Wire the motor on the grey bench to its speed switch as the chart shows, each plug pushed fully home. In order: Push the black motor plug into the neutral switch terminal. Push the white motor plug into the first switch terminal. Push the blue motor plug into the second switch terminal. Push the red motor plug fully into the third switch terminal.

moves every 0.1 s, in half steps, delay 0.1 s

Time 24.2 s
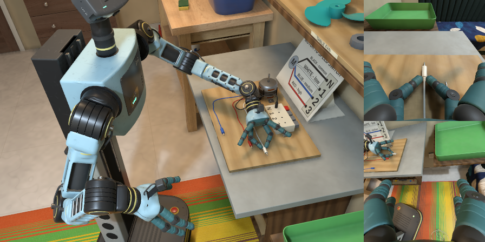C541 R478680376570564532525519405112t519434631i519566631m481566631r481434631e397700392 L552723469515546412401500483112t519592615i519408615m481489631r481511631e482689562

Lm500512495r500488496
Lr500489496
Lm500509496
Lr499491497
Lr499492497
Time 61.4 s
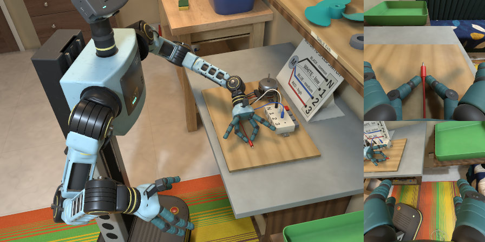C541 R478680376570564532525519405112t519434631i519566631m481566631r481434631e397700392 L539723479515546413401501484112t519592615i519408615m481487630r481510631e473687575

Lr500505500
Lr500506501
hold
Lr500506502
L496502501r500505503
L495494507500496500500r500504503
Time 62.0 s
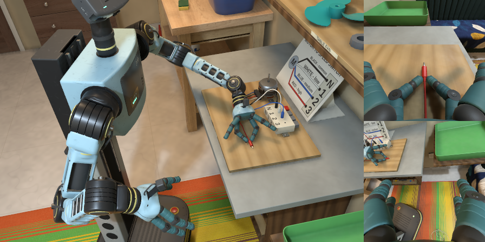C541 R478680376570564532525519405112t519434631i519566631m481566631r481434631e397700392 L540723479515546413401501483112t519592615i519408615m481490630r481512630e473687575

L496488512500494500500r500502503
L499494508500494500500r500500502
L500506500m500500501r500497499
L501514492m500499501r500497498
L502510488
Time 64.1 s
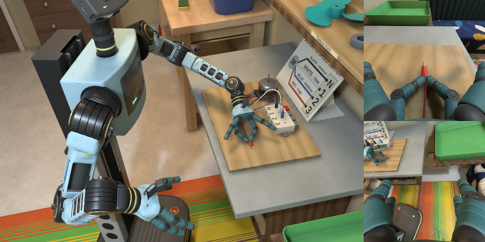C541 R478680376570564532525519405112t519434631i519566631m481566631r481434631e397700392 L540723479518546413402501480112t519592615i519408615m481494629r481511630e473687575

Lm500487502r500504499
Lm500489501
Lm500495500r500502500
Lm500501500r500499500
Lm500508500r500498501
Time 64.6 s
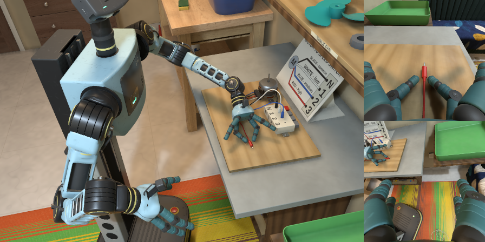C541 R478680376570564532525519405112t519434631i519566631m481566631r481434631e397700392 L540723478518546413402501480112t519592615i519408615m481482631r481514630e473687575

hold
Lm500507499r500498500
hold
hold
hold
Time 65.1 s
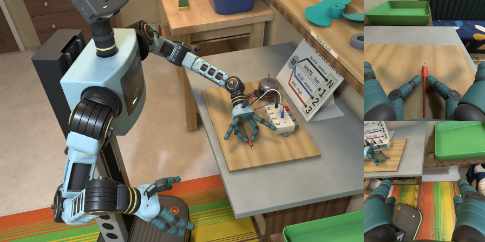C541 R478680376570564532525519405112t519434631i519566631m481566631r481434631e397700392 L540723478518546413402501480112t519592615i519408615m481489631r481512630e473687575

L497496506498500502500
L496492512m500503500
L497496510m500503500
L500504502r500500501
L501508492
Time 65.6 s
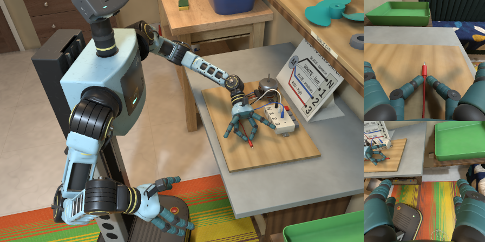C541 R478679376570564532525519405112t519434631i519566631m481566631r481434631e397700392 L540723480517546413402500480112t519592615i519408615m481492630r481511630e472686576

L501506490
L501504492
Lr500499500
Lr500498500
Lr500497500
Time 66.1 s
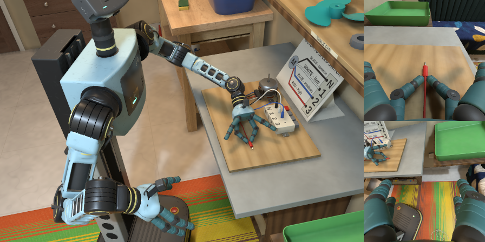C541 R478680376570564532525519405112t519434631i519566631m481566631r481434631e397700392 L540723478517546413402500480112t519592615i519408615m481492630r481512631e473687575

hold
Lr500497499
hold
Lm500510495r500486493
Lm500514493r500486493
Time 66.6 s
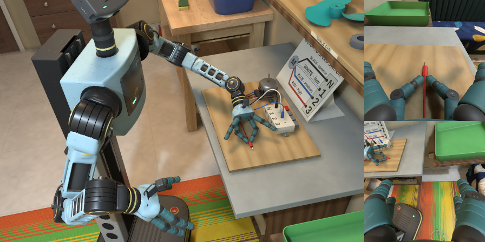C541 R478680376570564532525519405112t519434631i519566631m481566631r481434631e397700392 L540723478517546413402500480112t519592615i519408615m481492630r481510631e473687575

Lm500516492
Lm500517491
Lm500517491
hold
hold
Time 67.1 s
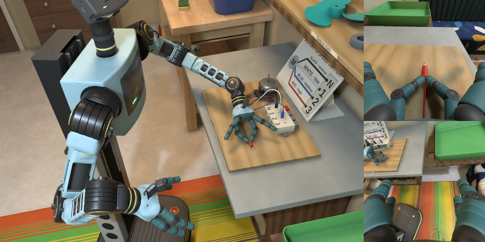C541 R478680376570564532525519405112t519434631i519566631m481566631r481434631e397700392 L540723478517546413402500480112t519592615i519408615m481494630r481510630e473687575

hold
hold
hold
L500490500504502501500
L500478500510506501500
L502470498518510502500
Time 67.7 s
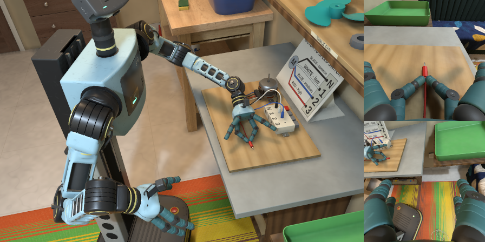C541 R478680376570564532525519405112t519434631i519566631m481566631r481434631e397700392 L540722478517547413402500481112t519592615i519408615m481494629r481510630e473687575

L506468499526514504500
L510470499532518504500
L512472500536518503500
L514474500534518501500
L514476500532516500500
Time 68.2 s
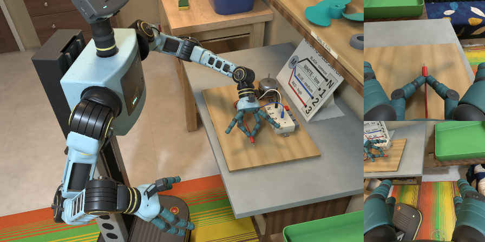C541 R478680376570564532525519405112t519434631i519566631m481566631r481434631e397700392 L542715478505567426400500494112t519592615i519408615m481495629r481510630e484679572

L512480502526514500500
L508488503518510501500
L504492503510504499500
hold
L498500500502500500500
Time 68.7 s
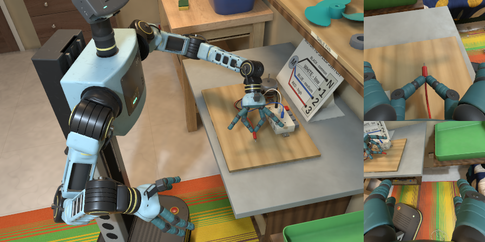C541 R478680376570564532525519405112t519434631i519566631m481566631r481434631e397700392 L544713478500576435400501501112t519592615i519408615m481495629r481510630e490676569

hold
hold
L504496501508504499500
L510490501516508500500
L520482503526514500500
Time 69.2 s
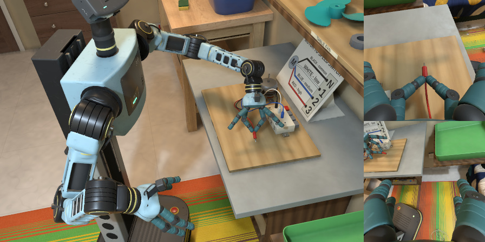C541 R478679376570564532525519405112t519434631i519566631m481566631r481434631e397700392 L545712478499579438400501503112t519592615i519408615m481495629r481510630e492674567

L526480504535518499500
L530478504541520498500
L532478504541520496500
L533478507541520496500
L535480507541520494500
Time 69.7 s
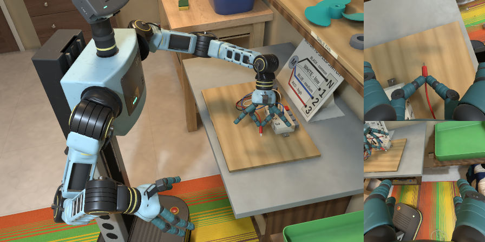C541 R478680376570564532525519405112t519434631i519566631m481566631r481434631e397700392 L551708480493593463402499518112t519592615i519408615m481495629r481510630e502666554

L537482507541520494500
L537484507542520492500
L537488509540520489500
L537492511540520487500
L535494513540522487500
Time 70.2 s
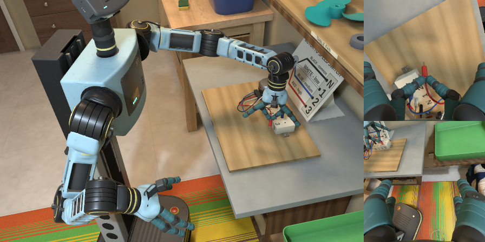C541 R478680376570564532525519405112t519434631i519566631m481566631r481434631e397700392 L559705482494599491405497531112t519592615i519408615m481495629r481510630e507658542

L535498513538522487500
L533502513538522485500
L531506512537522483500
L528510514537522481500
L526512516537524481500
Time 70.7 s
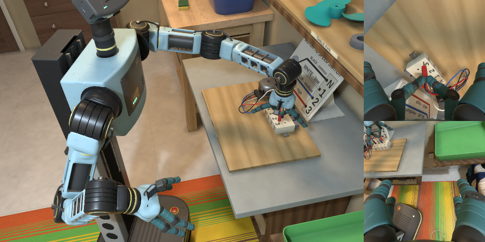C541 R478680376570564532525519405112t519434631i519566631m481566631r481434631e397700392 L568704485507597523412495546112t519592615i519408615m481495629r481510630e509651526

L520518517535524481500
L516522516533522482500
L512524514524516485500
L511522512516510490500
L505516509
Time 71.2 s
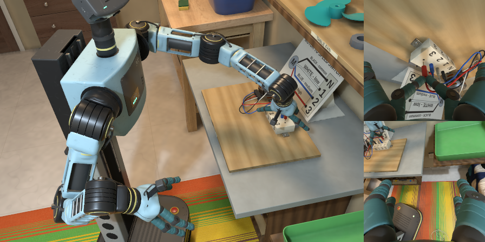C541 R478680376570564532525519405112t519434631i519566631m481566631r481434631e397700392 L573708489523588542418494557112t519592615i519408615m481495629r481510630e508652521

L501508506
hold
hold
hold
L498506502504500503500
L497512504508500503500
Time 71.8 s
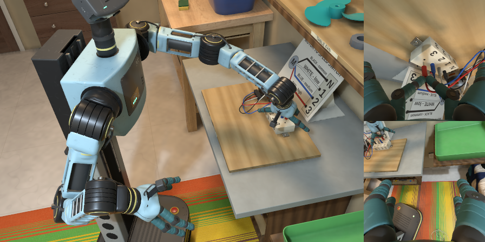C541 R478680376570564532525519405112t519434631i519566631m481566631r481434631e397700392 L573709489523587543419493558112t519592615i519408615m481495629r481510630e508652521

L498516502508500503500
L498516502
L498514502
L497514504500500500500
hold
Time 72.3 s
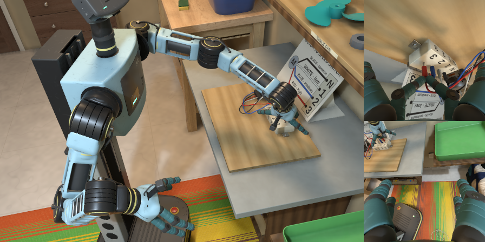C541 R478680376570564532525519405112t519434631i519566631m481566631r481434631e397700392 L573712490522586546419490558112t519592615i519408615m481499627r481508630e507654517

Lm500498501
L500502502
Lm500499500
hold
Lm500492501r500510502
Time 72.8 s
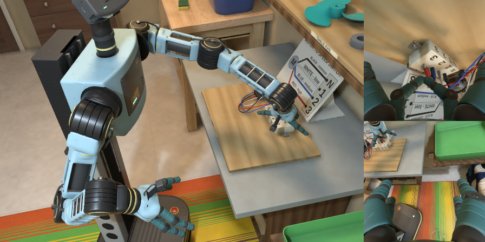C541 R478680376570564532525519405112t519434631i519566631m481566631r481434631e397700392 L573713490522586546419490558112t519592615i519408615m481492630r481504628e506654517

Lm500491501r500512503
Lr500512503
hold
hold
hold
hold
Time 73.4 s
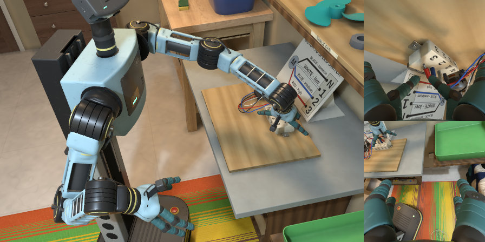C541 R478680376570564532525519405112t519434631i519566631m481566631r481434631e397700392 L573713490522586546419490558112t519592615i519408615m481483631r481516631e506654517

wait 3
L500500502494494503500
L500500502487488508500
L502500502478480511500
L504500503472476512500
L505500505468472512500
L505502507466472511500
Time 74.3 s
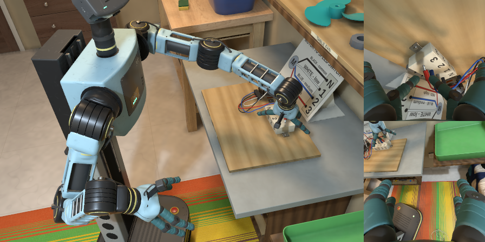C541 R478680376570564532525519405112t519434631i519566631m481566631r481434631e397700392 L573713489510593536413491548112t519592615i519408615m481483631r481516631e506653514

L505502509466474511500
L505502511466474511500
L505502511464474509500
L505504511465474507500
L504504513465474505500
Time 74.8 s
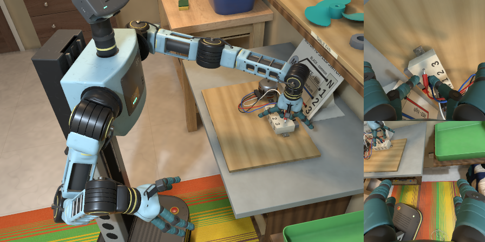C541 R478680376570564532525519405112t519434631i519566631m481566631r481434631e397700392 L575713490497599511405494531112t519592615i519408615m481483631r481516631e507651516

L504504515465474505500
L502504512471480504500
L501506510479486503500
L499504506488492500500
hold
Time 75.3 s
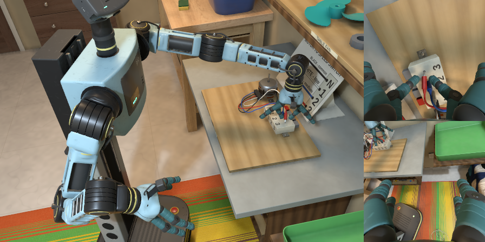C541 R478680376570564532525519405112t519434631i519566631m481566631r481434631e397700392 L576714492494599490402496517112t519592615i519408615m481483631r481516631e508654526

L497502504
hold
hold
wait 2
L499504506
L499508510
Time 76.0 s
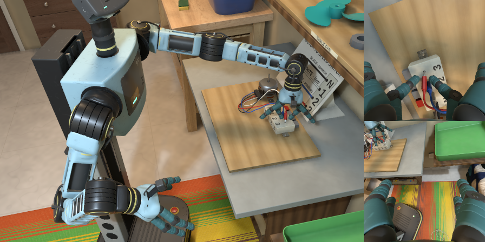C541 R478680376570564532525519405112t519434631i519566631m481566631r481434631e397700392 L576714492494599487401496516112t519592615i519408615m481483631r481516631e508655528

L498510512
L498510512
L499508508
hold
L498502502
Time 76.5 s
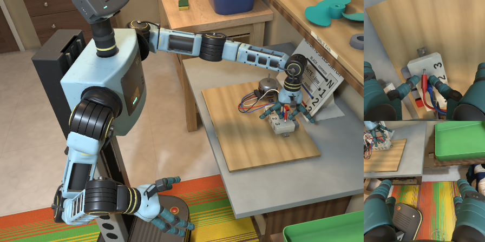C541 R478680376570564532525519405112t519434631i519566631m481566631r481434631e397700392 L576716494494599487401496516112t519592615i519408615m481483631r481516631e508655529

hold
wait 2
Lm500508500r500492500
Lm500514497r500487497
hold
Lm500514495r500486495
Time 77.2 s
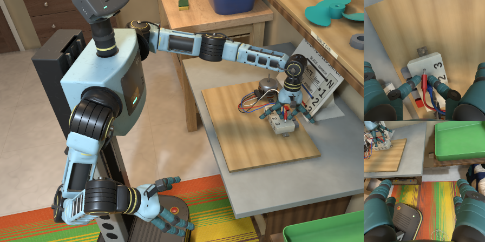C541 R478680376570564532525519405112t519434631i519566631m481566631r481434631e397700392 L576716494494599487401496516112t519592615i519408615m481488631r481512631e508655529

Lm500517493r500483492
hold
Lr500483492
hold
hold
L496502499508506497500
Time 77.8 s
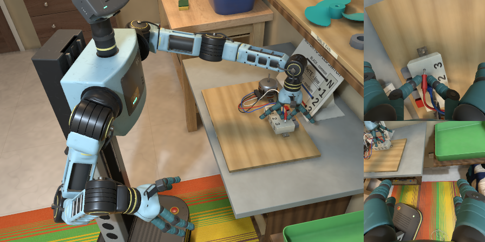C541 R478680376570564532525519405112t519434631i519566631m481566631r481434631e397700392 L576716494494599487401496516112t519592615i519408615m481489631r481511631e508655529

L496502497515512492500
L495502495524518487500
L493502495530522484500
L491502493533524482500
L491504493533524482500
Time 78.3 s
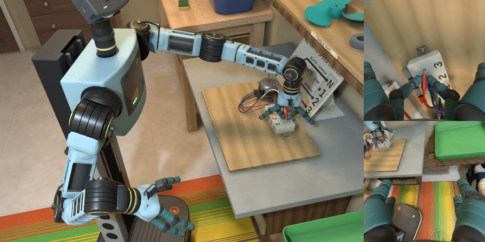C541 R478680376570564532525519405112t519434631i519566631m481566631r481434631e397700392 L575716493501600503404500527112t519592615i519408615m481489631r481511631e508655529

L491504493533524482500
L491506495535524483500
L491506493535526483500
L491506495534526485500
L491508495532526484500
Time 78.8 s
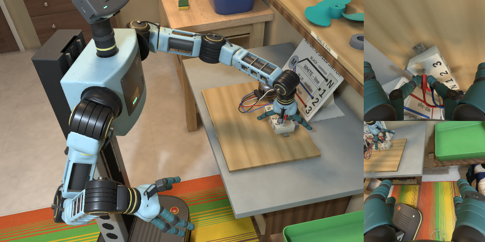C541 R478680376570564532525519405112t519434631i519566631m481566631r481434631e397700392 L574717492518595527411504546112t519592615i519408615m481489631r481511631e508656528

L490508497533524482500e500508488
L490508497533524482500
L490508497530522484500
L492510499524518487500
L496510499515512492500
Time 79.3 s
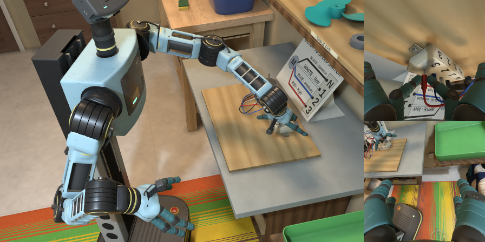C541 R478680376570564532525519405112t519434631i519566631m481566631r481434631e397700392 L573718491536582544421501562112t519592615i519408615m481489631r481511631e507657526

hold
hold
L498504502500500500500
hold
hold
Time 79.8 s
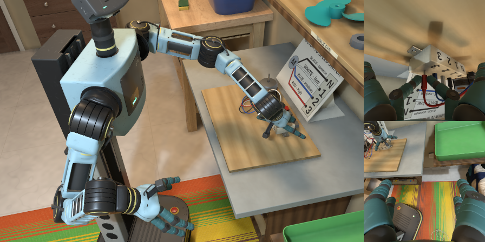C541 R478680376570564532525519405112t519434631i519566631m481566631r481434631e397700392 L573719491540579547424500565112t519592615i519408615m481489631r481511631e507658525

L500506502
L500512502
L499516504
L499518504
L499516504
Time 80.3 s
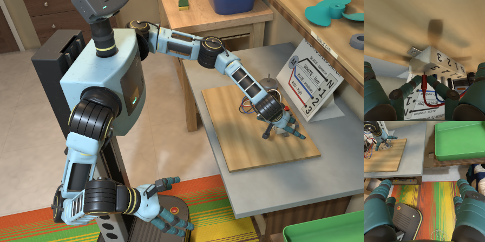C541 R478680376570564532525519405112t519434631i519566631m481566631r481434631e397700392 L573720491540579547424500565112t519592615i519408615m481489631r481511631e507658525

L500518502
hold
hold
hold
L499506504
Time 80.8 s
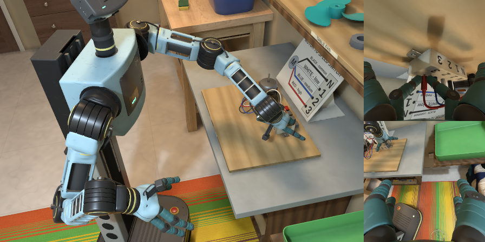C541 R478680376570564532525519405112t519434631i519566631m481566631r481434631e397700392 L573721491541578547424500565112t519592615i519408615m481489631r481511631e507659524

L499500504
hold
L500500502
hold
hold
Lm500493500r500510500
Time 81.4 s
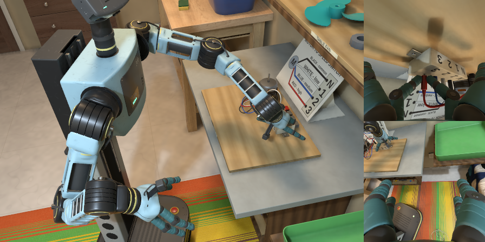C541 R478680376570564532525519405112t519434631i519566631m481566631r481434631e397700392 L573720491540579547424500565112t519592615i519408615m481489631r481511631e507658525

Lm500490500r500509499
Lm500491499r500508498
Lr500505499
Lm500500499r500500501
Lm500503500r500498501
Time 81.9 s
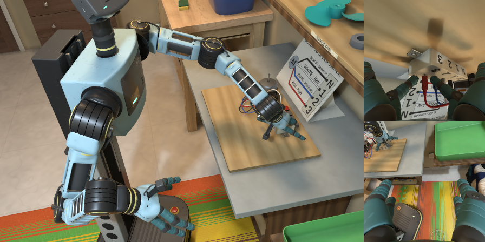C541 R478680376570564532525519405112t519434631i519566631m481566631r481434631e397700392 L573720491540579547424500565112t519592615i519408615m481480631r481520630e507658525

hold
Lr500498501
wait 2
L500492502495496503500
L500482502489494509500
L500472502484490512500
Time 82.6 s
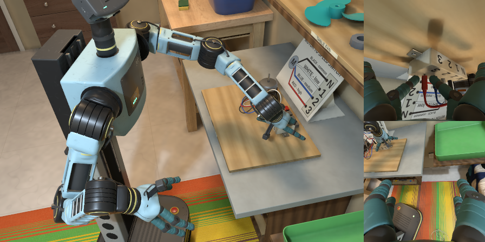C541 R478680376570564532525519405112t519434631i519566631m481566631r481434631e397700392 L573720491539579547424500564112t519592615i519408615m481483631r481517631e507658525

L502468502480490513500
L502472502482490514500
L502478502486492510500
L500488502
hold
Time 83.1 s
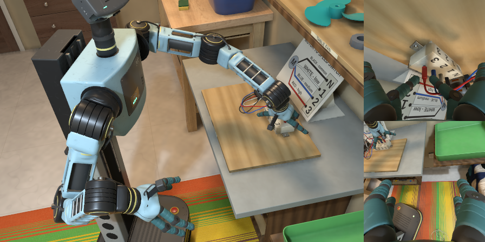C541 R478680376570564532525519405112t519434631i519566631m481566631r481434631e397700392 L573714491528588538419500559112t519592615i519408615m481483631r481517631e508655527

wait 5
L499502504
hold
hold
Lm500514496r500485495
L498500502
Lm500514496r500486496
Lm500511497r500489497
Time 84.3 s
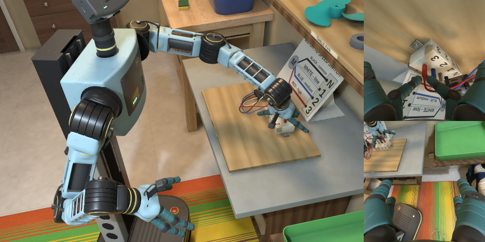C541 R478680376570564532525519405112t519434631i519566631m481566631r481434631e397700392 L573713491527588538419500558112t519592615i519408615m481491629r481509629e508654527

Lm500514495r500486495
Lr500486494
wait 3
L500508502
L500514502
L499520504
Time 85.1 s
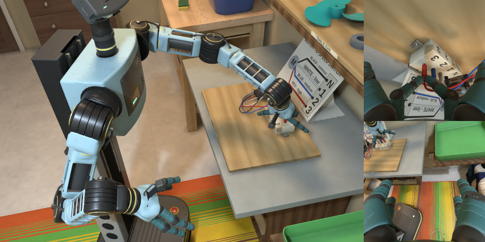C541 R478680376570564532525519405112t519434631i519566631m481566631r481434631e397700392 L573713491528588538419500558112t519592615i519408615m481492630r481509630e508655527

L499524504
L499526504498500502500
L501528504
hold
hold
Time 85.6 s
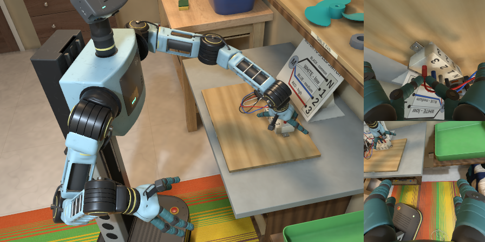C541 R477680376570564532525519405112t519434631i519566631m481566631r481434631e397700392 L573715491528588538419501558112t519592615i519408615m481492630r481509630e508655526

L499512504
L499506504
L499502504
L500498502
hold
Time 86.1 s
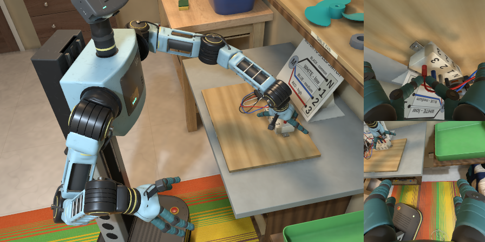C541 R478680376570564532525519405112t519434631i519566631m481566631r481434631e397700392 L573715491527588538419500558112t519592615i519408615m481492630r481509630e508655527

hold
hold
Lm500491499r500510499
Lm500492498r500508498
hold
Lm500492500r500507500
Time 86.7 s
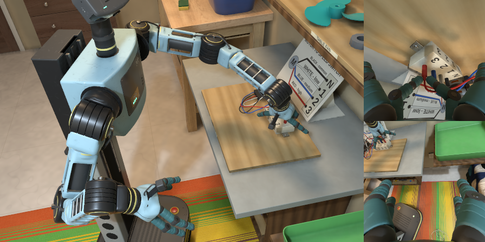C541 R478680376570564532525519405112t519434631i519566631m481566631r481434631e397700392 L573715491527589538419500558112t519592615i519408615m481486629r481515629e508655527

Lm500497502r500502502
hold
Lm500501502r500499502
hold
Lr500499501
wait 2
L489486490
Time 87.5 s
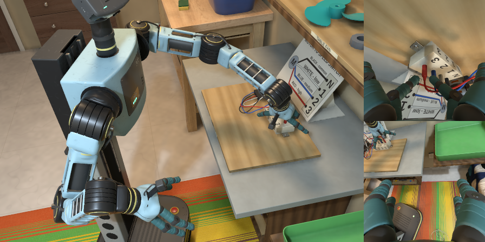C541 R478680376570564532525519405112t519434631i519566631m481566631r481434631e397700392 L573715491527589538419500558112t519592615i519408615m481483631r481517631e508655527

L479470479
L461448460495500503500
L446434450493500505500
L433424444489500509500
L425422445486498510500e506456501
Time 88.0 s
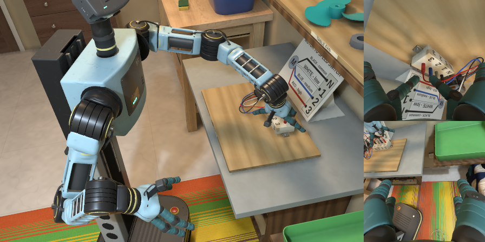C541 R478680376570564532525519405112t519434631i519566631m481566631r481434631e397700392 L565703482525591534419501558112t519592615i519408615m481483631r481517631e509650527

L422424453486498512500e505444505
L425432461486498512500e505440511
Re503494492 L439448475488500511500e502446512
L455466488491500509500e500464512
L476484497
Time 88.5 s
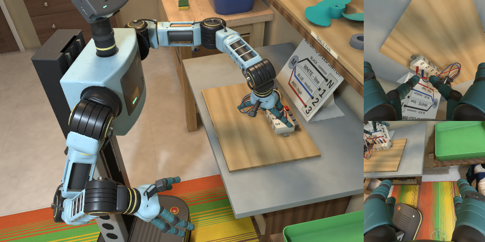C541 R478680376570564532526519405112t519434631i519566631m481566631r481434631e397700392 L551690474519595526419501558112t519592615i519408615m481483631r481517631e510641530

L490494501
hold
hold
hold
hold
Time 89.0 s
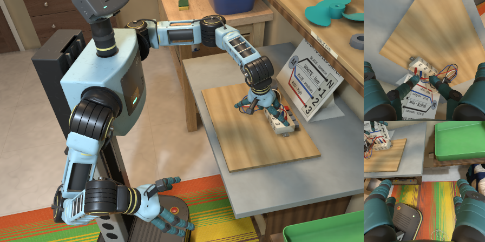C541 R478680376570564532525519405112t519434631i519566631m481566631r481434631e397700392 L549688473517595525419500558112t519592615i519408615m481483631r481517631e510639530

hold
hold
hold
hold
hold
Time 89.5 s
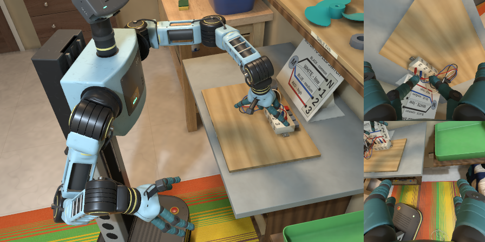C541 R478680376570564532525519405112t519434631i519566631m481566631r481434631e397700392 L549689473517595525419500558112t519592615i519408615m481483631r481517631e510639530

done
